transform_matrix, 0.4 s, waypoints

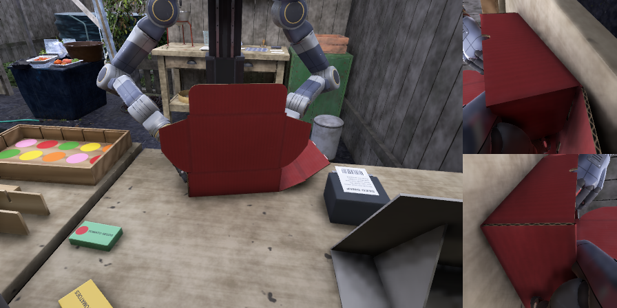R 476 -114 28, 69 8 -72, -5 100 7, 4, tips 12 38 122, 20 56 124, 4 58 123, -12 60 120, -27 62 109. L 445 114 26, 78 7 -62, -5 100 4, 0, tips 15 -43 123, 22 -56 126, 6 -53 125, -12 -51 120, -28 -50 108. Base. Camera 1078 -40 445, -87 6 -49, 5 100 2
right matrix: -0.721 -0.048 0.692 0.476 0.015 0.996 0.085 -0.114 -0.693 0.072 -0.717 0.028; gripper: 0.004; thumb: 0.012 0.038 0.122; index: 0.020 0.056 0.124; middle: 0.004 0.058 0.123; ring: -0.012 0.060 0.120; little: -0.027 0.062 0.109
left matrix: -0.626 -0.053 0.778 0.445 0.001 0.998 0.069 0.114 -0.780 0.044 -0.625 0.026; gripper: 0.000; thumb: 0.015 -0.043 0.123; index: 0.022 -0.056 0.126; middle: 0.006 -0.053 0.125; ring: -0.012 -0.051 0.120; little: -0.028 -0.050 0.108
base: 0.000 0.000 0.000

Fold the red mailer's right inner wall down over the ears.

right matrix: -0.720 -0.048 0.692 0.475 0.016 0.996 0.085 -0.111 -0.694 0.072 -0.717 0.004; gripper: 0.000; thumb: 0.015 0.044 0.121; index: 0.021 0.054 0.123; middle: 0.004 0.057 0.124; ring: -0.012 0.060 0.121; little: -0.028 0.063 0.109
left matrix: -0.630 -0.048 0.775 0.444 -0.002 0.998 0.060 0.113 -0.777 0.037 -0.629 0.020; thumb: 0.020 -0.078 0.102; index: 0.020 -0.040 0.120; middle: 0.005 -0.043 0.120; ring: -0.012 -0.049 0.119; little: -0.028 -0.048 0.109
